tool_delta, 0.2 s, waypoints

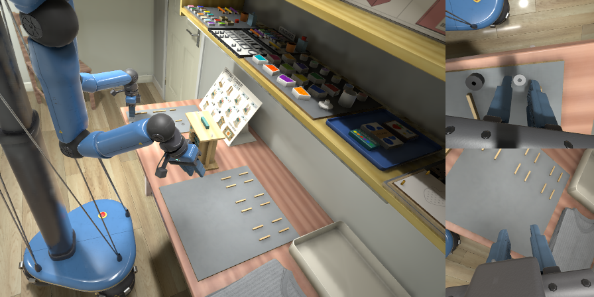R 21 644 636, 49 85 19, 84 -41 -37, 31. L -351 915 1290, 0 100 0, -15 0 99, 24. Base. Camera 954, 11 64 76, 99 -17 0

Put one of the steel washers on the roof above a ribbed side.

R500499500 L500500500500500500500 B501500500
